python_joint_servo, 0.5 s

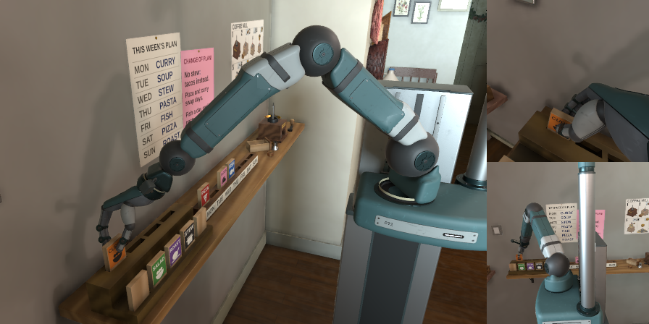R joints 61 41 92 4 38, 422 -582 126, 42 0 -91, 0 -100 0, 16, tips 15 32 124, 21 62 125, 4 63 125. Torso joints 669. Base. Camera 954 -83 607, -86 -32 -39, -35 94 0
arm.servo_j([1.062, 0.720, 1.599, 0.065, 0.656])
arm.gripper.move(0.016)
arm.move_thumb(0.015, 0.032, 0.124)
arm.move_index(0.021, 0.062, 0.125)
arm.move_middle(0.004, 0.063, 0.125)
torso.move(0.669)
base.move(0.000, 0.000, 0.000)

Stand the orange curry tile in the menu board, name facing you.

arm.servo_j([1.062, 0.725, 1.599, 0.059, 0.656])
arm.gripper.move(0.007)
arm.move_thumb(0.015, 0.035, 0.124)
arm.move_index(0.021, 0.056, 0.125)
arm.move_middle(0.004, 0.057, 0.125)
